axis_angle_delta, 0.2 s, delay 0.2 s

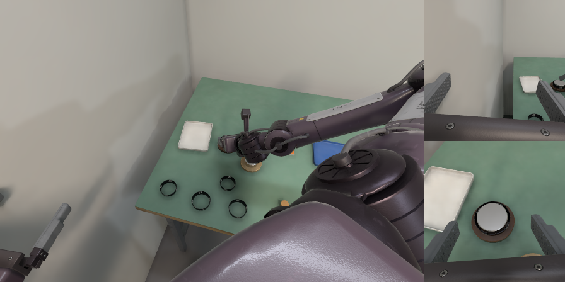R 432 -435 893, 65 -37 -67, -49 -87 0, 92. L 432 87 1113, 67 -74 -9, -74 -66 -13, 110. Camera 112 -52 1466, 48 -42 -77, -66 -75 0

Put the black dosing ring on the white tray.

right position: 0.0 0.1 -0.6; rotation: 0.11 0.12 -0.99 0.5
left position: 0.0 0.0 0.0; rotation: -0.64 -0.77 0.03 0.1
